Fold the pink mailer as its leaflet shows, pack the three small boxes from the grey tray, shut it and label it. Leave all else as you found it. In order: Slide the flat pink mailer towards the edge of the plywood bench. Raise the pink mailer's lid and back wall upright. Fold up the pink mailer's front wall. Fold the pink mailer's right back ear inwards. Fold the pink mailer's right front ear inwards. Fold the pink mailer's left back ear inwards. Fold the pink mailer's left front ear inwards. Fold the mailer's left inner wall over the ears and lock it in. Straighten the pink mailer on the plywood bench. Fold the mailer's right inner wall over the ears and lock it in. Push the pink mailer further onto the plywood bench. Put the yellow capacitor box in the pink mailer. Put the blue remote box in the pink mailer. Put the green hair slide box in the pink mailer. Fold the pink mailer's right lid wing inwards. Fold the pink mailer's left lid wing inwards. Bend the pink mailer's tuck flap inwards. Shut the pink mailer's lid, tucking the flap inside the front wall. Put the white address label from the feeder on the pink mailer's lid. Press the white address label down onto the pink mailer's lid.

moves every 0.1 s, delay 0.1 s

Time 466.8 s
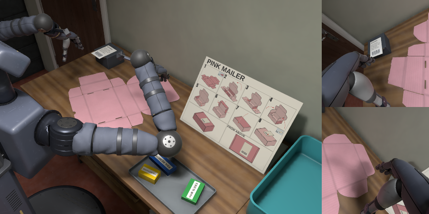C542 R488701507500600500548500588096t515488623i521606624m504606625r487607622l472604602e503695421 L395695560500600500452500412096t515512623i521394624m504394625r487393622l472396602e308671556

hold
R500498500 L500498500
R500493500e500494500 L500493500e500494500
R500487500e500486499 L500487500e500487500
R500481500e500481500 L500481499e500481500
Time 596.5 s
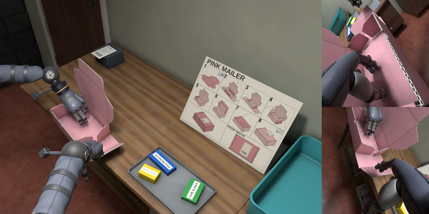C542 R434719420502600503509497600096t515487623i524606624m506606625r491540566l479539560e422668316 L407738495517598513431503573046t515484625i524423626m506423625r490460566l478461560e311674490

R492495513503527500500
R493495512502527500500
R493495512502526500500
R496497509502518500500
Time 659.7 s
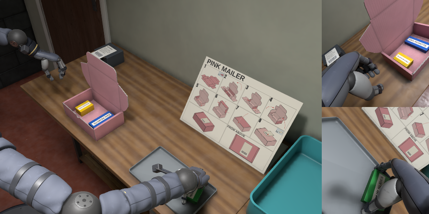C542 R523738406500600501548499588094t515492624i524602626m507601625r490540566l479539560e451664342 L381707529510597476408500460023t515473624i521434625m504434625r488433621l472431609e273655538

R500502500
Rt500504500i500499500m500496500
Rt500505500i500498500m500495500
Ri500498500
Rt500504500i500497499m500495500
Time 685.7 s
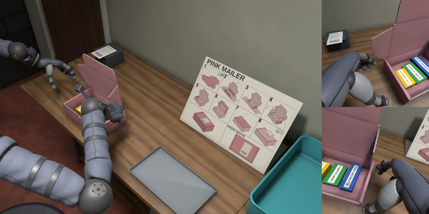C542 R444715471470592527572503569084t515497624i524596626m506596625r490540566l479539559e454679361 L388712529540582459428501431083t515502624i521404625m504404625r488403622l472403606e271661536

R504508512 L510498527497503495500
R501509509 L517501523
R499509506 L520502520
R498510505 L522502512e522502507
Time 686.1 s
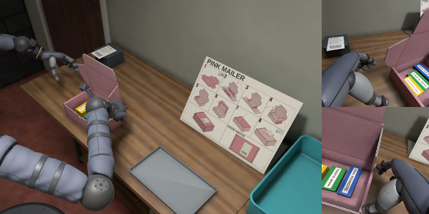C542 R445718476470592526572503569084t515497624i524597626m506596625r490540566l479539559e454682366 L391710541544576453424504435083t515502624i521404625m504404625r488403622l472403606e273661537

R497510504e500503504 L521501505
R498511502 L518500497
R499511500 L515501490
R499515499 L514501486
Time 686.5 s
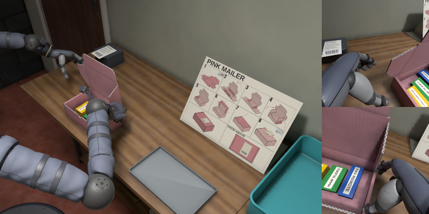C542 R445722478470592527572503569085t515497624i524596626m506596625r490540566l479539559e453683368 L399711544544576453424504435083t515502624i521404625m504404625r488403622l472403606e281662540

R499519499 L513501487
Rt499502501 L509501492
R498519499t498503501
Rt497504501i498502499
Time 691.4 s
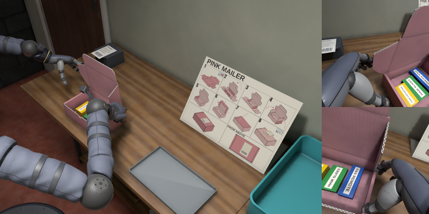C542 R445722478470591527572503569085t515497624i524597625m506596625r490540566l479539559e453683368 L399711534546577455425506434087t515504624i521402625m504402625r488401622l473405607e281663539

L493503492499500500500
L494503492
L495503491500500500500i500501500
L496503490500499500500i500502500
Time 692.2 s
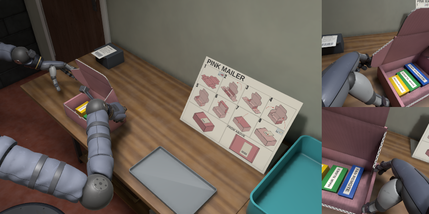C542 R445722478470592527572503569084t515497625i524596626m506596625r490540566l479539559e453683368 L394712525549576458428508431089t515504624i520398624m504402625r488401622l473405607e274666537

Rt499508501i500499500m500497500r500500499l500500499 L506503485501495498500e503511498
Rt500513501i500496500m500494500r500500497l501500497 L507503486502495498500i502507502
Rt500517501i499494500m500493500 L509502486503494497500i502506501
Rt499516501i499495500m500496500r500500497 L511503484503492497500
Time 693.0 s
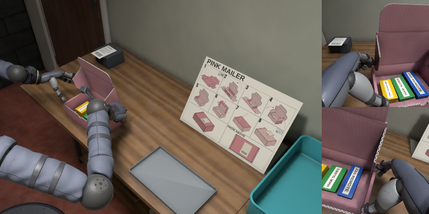C542 R445722478470592527572503569083t517496624i525596625m506591625r490540561l479540555e453683368 L400713513564574479449520416086t515504624i521404625m504402625r488401622l473405607e281682533

Rt498506501i498499501m500503500r499501499l500501499 L504501499i502501501
Rt498505501l500500501 L503502500500501500500i502500501
Rr500501502
Rt498504501i498500500m500501500l500499502
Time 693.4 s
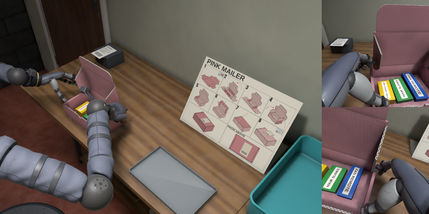C542 R445722478470592527572503569085t517495624i525595626m506594625r490541560l478540554e453683368 L400713512565573481451522415087t515504624i522403626m504402625r488401622l473405607e283685532

Rr500500503l501500502 Li501501500
L504502500500500500500
Rt498506501 L509503495503494499500i501500500
Rt498508501i498499500m500499500r500500499 L515504490506488497500i501500500e529527490
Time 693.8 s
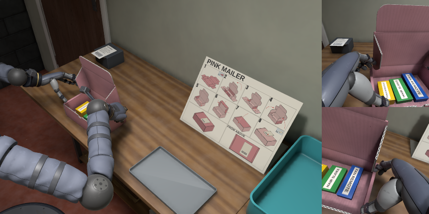C542 R445722478470592527572503569085t517495624i525595626m506595625r490541563l479540557e453683368 L401713512566573483453523415087t515504624i522403626m504402625r488401622l473405607e283686532

Rr500500498l500500499 L520505488506486495500e536532486
Rl500500498 L522505489506486495500i501501500
Rt498507501r500500498 L523506492507485496500
Rt498506501i499499500 L524505496507486496500
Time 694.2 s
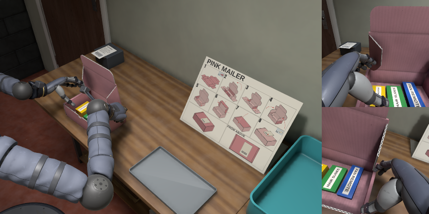C542 R445722478470592527572503569084t517495624i525595626m506594625r490541562l479540556e453683368 L407714508572569501471532410087t515504624i521402625m504402625r488401622l473405607e297698526

Rt498505501m500501500r500501500 L523505498507488496500
Ri498500500r500500501l500500501 L521505501506490497500
Rt498504500i498500500r500500502l500500502 L518504503505494498500i501500500
L514503505503497499500e514500496
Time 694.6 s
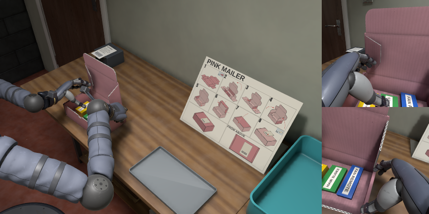C542 R445722478470592527572503569085t517495624i526595625m506595625r490541561l478540555e453683368 L417715508574563524492543410087t515504624i521403625m504402625r488401622l473405607e311707518

Rr500500502l501500502 L510502506502498500500
L508502506501499500500
Rt498504501
Ri498500500m500501500r500499501 L503502503500500500500i501499500
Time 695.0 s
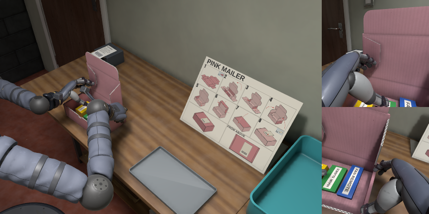C542 R445722478470592527572503569085t517495624i526595625m506595625r490541563l479540557e453683368 L420715510574561528495546411087t515504624i521403626m504402625r488401622l473405607e315707516

hold
Rl500499501 Li500498500
hold
L501502501499501501500i500498499
L493501498497506503500
L483500495494512504500i500498499
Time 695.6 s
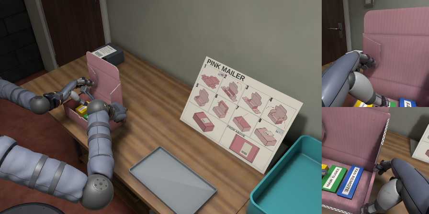C542 R445722478470592527572503569086t517495624i526595625m506596625r490540564l479539558e453683368 L420715509574561527495546411087t515504624i521402626m504402625r488401622l473404607e315707516

Ri498501500 L478499493492515505500
L478499493491515505500e467481520
L477498494492515505500
L475499496493515506500
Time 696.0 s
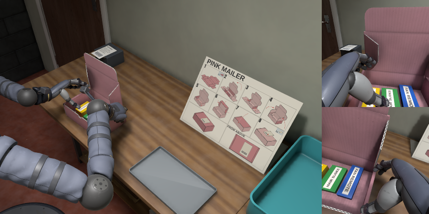C542 R445722478470592527572503569086t517495624i525595625m506596625r490540564l479539558e453683368 L411715505573568506475535410088t515504624i521401625m504402625r488401622l473404607e302702523

L473499499493514506500i500501501
L474499501493513505500
L484500501
Li500501500
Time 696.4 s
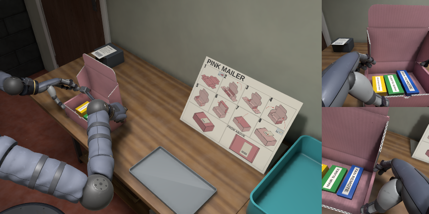C542 R445722478470592527572503570086t517495624i525595625m506596625r490540564l479539558e453683368 L399714503566573484454524415088t515504624i521401625m504402625r488401622l473404607e285691530

hold
hold
hold
hold
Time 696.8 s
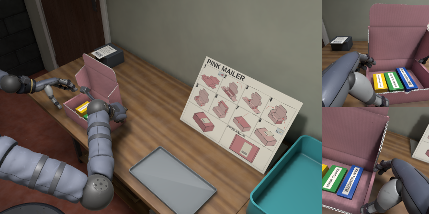C542 R445722478470591527572503570086t517495624i525595625m506596625r490540564l479539558e453683368 L397714502566573482452523415087t515504624i521402625m504402625r488401622l473404607e283689530

L512485495502504506500t500492500i500508500m500509500r500508500l500509503
L521468488503507512500t500488500i500512500m500513500r500512500l500512503e546483516
L523458490504507514500t500489500i500512500m500513500r500512500l500513502e552473518
L520456496504507513500t500490500i500512500m500512501r500512500l499507499e547468514
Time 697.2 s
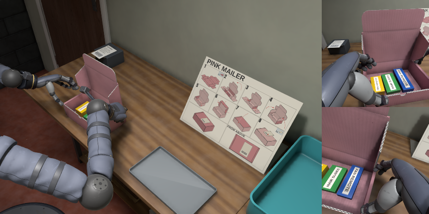C542 R445722478470592527572503569086t517495624i525595625m506596625r490540564l479539558e453683368 L401707500559579481446521418073t515498625i521409625m504409625r488408622l473414610e293686533

L518454503503506512500t500489500i500512500m500512500r500512500e540465512
L518454507503505510500t500490500i500512500m500511500r500512500l500505499e535465509
L520456510501503509500t500490500i500505500m500505500r500505500l500504500e531466506
L523460512500501508500t500497500i500504500m500503500r500504500
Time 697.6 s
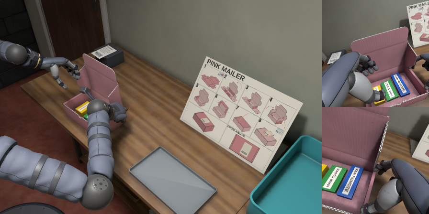C542 R445722478470592527572503569086t517495624i525595625m506596625r490540564l479539558e453683368 L408687500543589482436515425046t515485625i521424626m504424625r488423622l472422609e311672539

L525462513500500507500t500497500
L525464515499500506500t500498500i500503500m500502500
L526470518499500505500t501491498i500506499m500504499
L526479521500500504500t500499500i500499500m500501500
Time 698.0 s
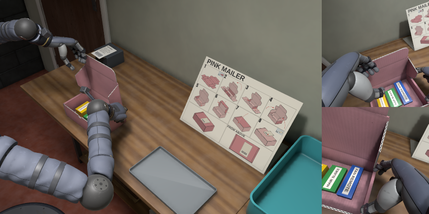C542 R445722478470592527572503570086t518495624i526595625m506596625r490540564l479539558e453683368 L417669504532593481434508425037t515480625i521428625m504427625r488427622l472425609e324659538

L525491523i500498500
L522501523500499501500
L516510518
L511515513
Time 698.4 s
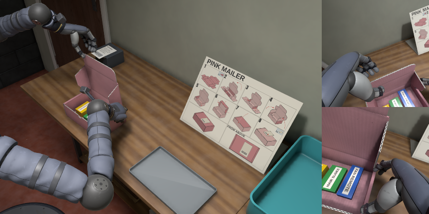C542 R445722478470592527572503570086t518495624i525595625m506596625r490540564l479539558e453683368 L427664513528594481434505425035t515478625i521428625m504428625r488427622l472425609e331654537

L506512507e497503501
hold
hold
hold
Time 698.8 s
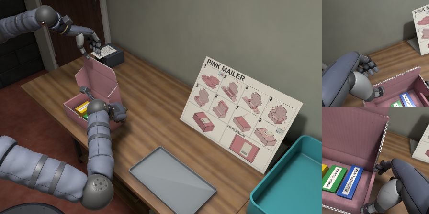C542 R445722478470592527572503569086t518495624i525595625m506596625r490540564l479539558e453683368 L429667516528594481434505425036t515479625i521428625m504428625r488427622l472425609e331655536

L502508502
L501515502500500499500
L501518501
L501517501501501500500
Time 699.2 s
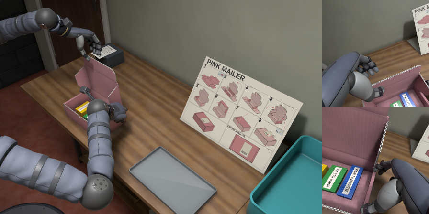C542 R445722478470591527572503570086t518495624i526595625m506596625r490540564l479539558e453683368 L429670516529594481434506425036t515479625i521428625m504428625r488427622l472425609e330657537

L502517501501501500500
L502516501
L501511501
hold
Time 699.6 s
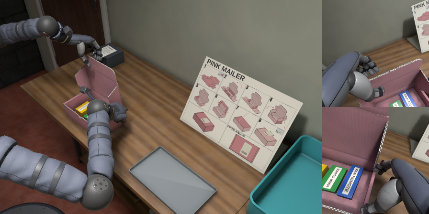C542 R445722478470592527572503570086t518495624i525595625m506596625r490540564l479539558e453683368 L429677515530594482434507426036t515479625i521428625m504428625r488427622l472425609e329661537

hold
Lt500495500i500504500m500504500r500504500l500503500
Lt500494500i500505500m500505500r500505500l500504500
Li500505500r500505500l500504500
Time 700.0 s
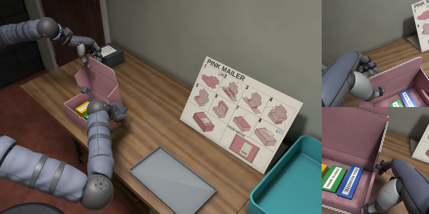C542 R445722478470592527572503570086t518495624i525595625m506596625r490540564l479539558e453683368 L429677515530594482434507426032t515477625i521429625m504430625r488429622l472427609e328662537

Lt500495500i500505500m500505500r500505500l500505500
Lt500495500i500505500m500505500r500505500l500505500
Lt500495500i500505500m500505500r500505500l500505500
Lt500495500i500505500m500505500r500505500l500506500
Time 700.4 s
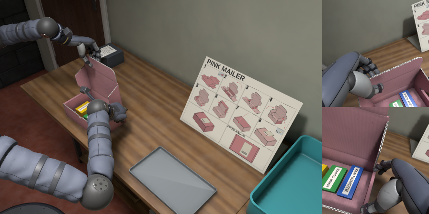C542 R445722478470592527572503570086t518495624i525595625m506596625r490540564l479539558e453683368 L429677515530594482434507425019t515470625i521436625m504436625r488435622l472433609e328662537

Lt500495500i500505500m500505500r500505500l500506500
Lt500495500i500505500m500505500r500505500l500506500
Lt500495500i500505500m500505500r500505500l500506500
Lt500495500i500505500m500505500r500505500l500506500
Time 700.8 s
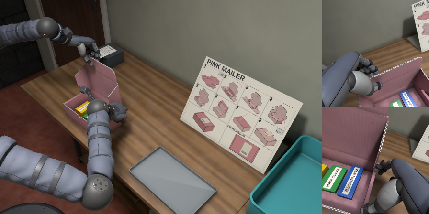C542 R445722478470592527572503570086t518495624i525595625m506596625r490540564l479539558e453683368 L429677515530594482434507425009t515465625i521441626m504442625r488441622l472439609e328662537

Lt500495500i500506500m500505500r500505500l501506500
L501502502501500499500t500495500i500506500m500505500r500505500
L499503499509500492500t501490496i500505498m500502498r500505500l500504500
L496505496517499485500t502479491i499509495m500504497
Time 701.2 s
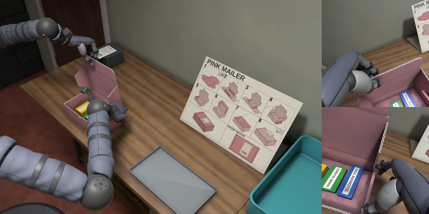C542 R445722478470591527572503570086t518495624i525595625m506596625r490540564l479539558e453683368 L429677515532594485434510426000t515462626i521447626m504447626r488447622l473446610e328662537

L494507494520500483500t503471485i499513493m500506496r501505498
L494508494520500482500t503473487r501506497l501503499e484517501
L495509494520500481500i499515493m500507496e486519499
L495511495520500481500i498516493l502504498
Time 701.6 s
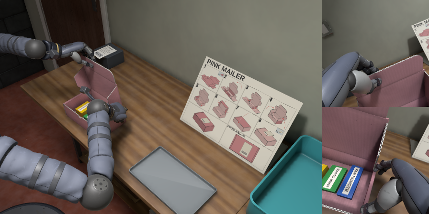C542 R445722478470591527572503570086t518495624i525595625m506596625r490540564l479539558e453683368 L427678513552585508440544433000t516458624i522446625m504447625r488448622l472447610e322668538

L496513495520499482500m501507497r501504498
L497514497520499482500t501475488
L498517498520499482500e491526491
L499519499520499481500e493525490
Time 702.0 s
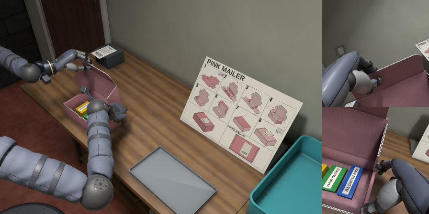C542 R445722478470592527572503570085t518496624i526596625m506596625r490540564l479539558e453683368 L425680510575557533459580455000t516458624i521445626m505447625r488448622l472447610e316678535

L501520501520499481500e495525489
L501521502520499482500e499523489
L502522502520499482500e503520489
L503522503520499482500e507518488
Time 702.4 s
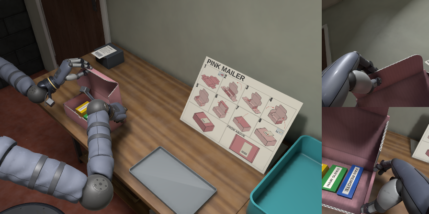C542 R445722478470592527572503570085t518496624i526596625m506596625r490540564l479539558e453683368 L424683509586521546485597484000t516458623i521445626m505447625r488448622l472446610e314687532

L503522504519500482500e512514488
L503520504518500483500t501477489i499517492m500508496l502504499e515512489
L503515503511500489500
L503509503503500496500
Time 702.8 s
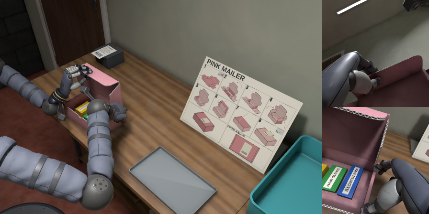C542 R445722478470592527572503570085t518495624i526596625m506596625r490540564l479539558e453683368 L424688509587485547510599513000t516458623i521445625m505446625r488447622l472446610e318693528

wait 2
Lt500488495i500508497m500504498r500503499l501502499
Lt500499500i500500501m500501500r500501500l501500500
Lt500501500i500498500m500498500r500498500l500498500
Lt500503500i499498500m500497500r500497500l500498500
Lt500504500i500497499m500497499r500496500l499496500
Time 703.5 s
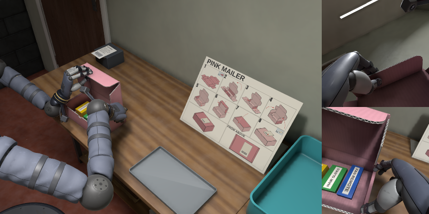C542 R445722478470592527572503570085t518495624i525596625m506596625r490540564l479539558e453683368 L424689510587483547512598514000t516459624i521444626m504445626r488446623l473445610e319694527

Lt500509500i500493499m500492499r500490499l500488500
Lt500516501i500484499m500485500r500483500l502483499
Lt499515501i500484498m500486499r501488498l502481498
Lm500490500r500491499
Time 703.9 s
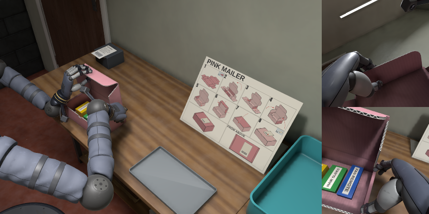C542 R445722478470592527572503570086t518495624i526595625m506596625r490540564l479539558e453683368 L424689510587483547512598513018t516468624i521435625m504436625r488436622l472433610e319694527

Li500499500m500497500l501492498
Li500503501
Li500504501m500501500l501498499
hold
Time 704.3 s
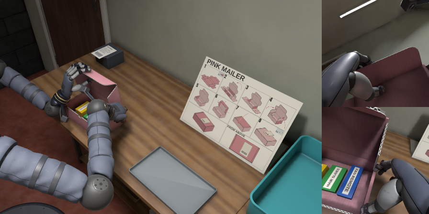C542 R445722478470592527572503570086t518495624i525595625m506596625r490540564l479539558e453683368 L424689510587484547511598513037t515478625i521425625m504427625r488427621l474418608e319694527

Lr500501500
L501502504499500501500i500503500l499503501
L499502508497500503500l499504501
L499503509495500504500i500503500l499504501
L500506506496500504500l499505501
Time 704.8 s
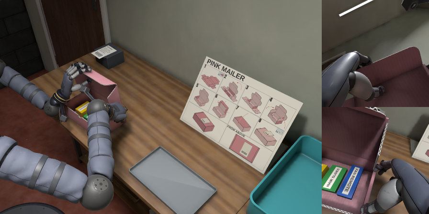C542 R445722478470592527572503570086t518495624i526595625m506596625r490540564l479539558e453683368 L424689510587485547510599512036t515478625i521427625m504427625r488427621l474419608e318693527

L501509502496500503500i500502500
L501511502496500503500l499504501
L501511502496500503500
L502511503496500503500
